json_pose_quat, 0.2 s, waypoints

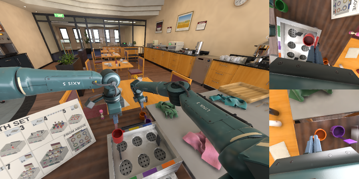R 630 -274 108, 1 -26 -96, -100 -9 1, 3. L 424 -44 251, 1 0 -100, 100 2 1, 3. Base. Camera 115 -30 583, 82 -29 -49, -33 -94 0
{"right": {"position": [0.630, -0.274, 0.108], "rotation": [0.094, 0.732, -0.668, 0.095], "gripper": 0.003}, "left": {"position": [0.424, -0.044, 0.251], "rotation": [0.002, 0.700, 0.714, 0.005], "gripper": 0.003}, "base": [0.000, 0.000, 0.000]}

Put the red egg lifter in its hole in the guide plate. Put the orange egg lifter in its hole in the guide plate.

{"right": {"gripper": 0.000}, "left": {"position": [0.412, -0.060, 0.220], "rotation": [0.004, 0.715, 0.699, 0.001], "gripper": 0.000}}
